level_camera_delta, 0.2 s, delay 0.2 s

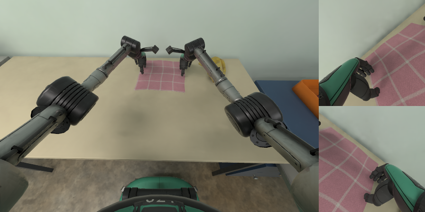R 135 445 581, 0 100 -1, 6 1 100, 46, tips 15 17 125, 21 77 126, 4 77 125, -13 78 122, -28 79 109. L -98 444 597, 0 100 0, -7 0 -100, 46, tips 15 -16 124, 21 -77 125, 4 -77 125, -13 -78 122, -28 -80 109. Base. Head 0 45. Camera 1254, 0 81 58, 100 0 0

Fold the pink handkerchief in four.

R499515497500501500501t500500500i500500500m500500500r500500500l500500500 L501514499499499501500t500500500i500500500m500500500r500500500l500500500 B500500500
